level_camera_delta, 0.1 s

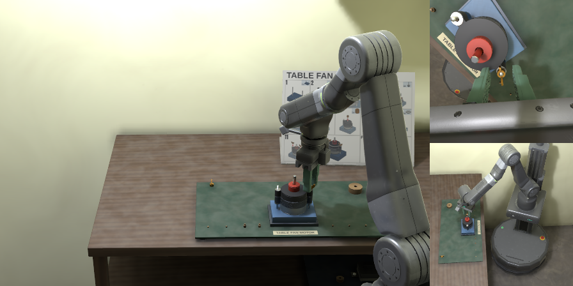R 255 996 1677, 0 100 0, 53 0 85, 31. Camera 1965, 0 46 89, 100 0 0

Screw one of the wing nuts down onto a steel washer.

R500500500500444500500
